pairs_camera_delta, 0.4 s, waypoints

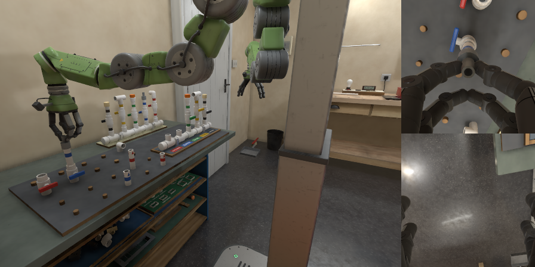R 302 -232 1232, 2 95 32, -74 -20 64, 126, tips 18 -74 147, 18 74 147, -18 74 147, -18 -74 147. L -475 9 735, 1 95 31, -95 -8 30, 9, tips 19 12 147, 18 -13 146, -18 -6 143, -18 5 144. Base. Camera 417, -2 -95 -31

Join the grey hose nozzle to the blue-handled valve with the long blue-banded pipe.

R: position x=-1 y=+0 z=+0 rotation rx=-0.1 ry=+0.0 rz=+0.0 middle middle_x=+0 middle_y=+0 middle_z=+0 | L: position x=-1 y=+7 z=+3 rotation rx=+0.0 ry=+0.0 rz=+0.1 grip=-9 thumb thumb_x=+0 thumb_y=-12 thumb_z=-6 index index_x=+0 index_y=+16 index_z=-7 middle middle_x=+0 middle_y=+8 middle_z=-4 ring ring_x=+0 ring_y=-8 ring_z=-4 | base forward=+0 left=+0 turn_left=+0.0
